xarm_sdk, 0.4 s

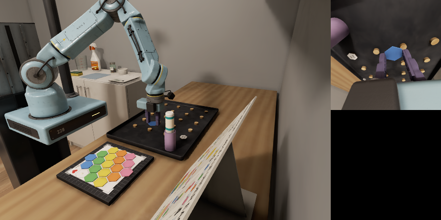R 513 148 842, 0 1 -100, -100 -1 0, 34. Base. Camera 883 -437 1184, -45 80 -39, 88 48 -2
arm.set_servo_cartesian([513.4, 148.4, 841.8, -179.8, 0.6, -89.6])
arm.set_gripper_position(399)
base.move(0.0, 0.0, 0.0)

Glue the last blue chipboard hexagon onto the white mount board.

arm.set_servo_cartesian([497.0, 50.5, 841.9, -179.8, 0.1, -90.1])
arm.set_gripper_position(366)
